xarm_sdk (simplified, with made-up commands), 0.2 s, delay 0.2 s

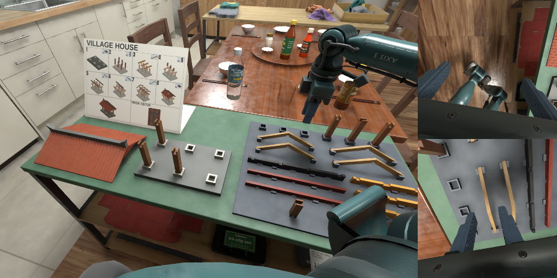R 412 -512 144, 0 1 -100, -75 66 1, 34. L 410 312 278, 1 1 -100, 58 -82 0, 110. Base. Head -26 43. Camera 104 -36 498, 66 -32 -68, -44 -90 0
right.set_servo_cartesian([411.8, -512.4, 143.9, 179.7, 0.1, -131.5])
right.set_gripper_position(266)
left.set_servo_cartesian([410.3, 312.2, 278.4, -180.0, -0.5, 35.2])
left.set_gripper_position(850)
base.move(0.0, 0.0, 0.0)
head.move(-25.9, 43.0)

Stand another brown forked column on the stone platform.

right.set_servo_cartesian([398.7, -605.1, 141.0, 179.9, 0.0, -131.5])
left.set_servo_cartesian([410.2, 312.4, 278.4, -180.0, -0.5, 35.2])
base.move(0.0, 0.1, 0.0)
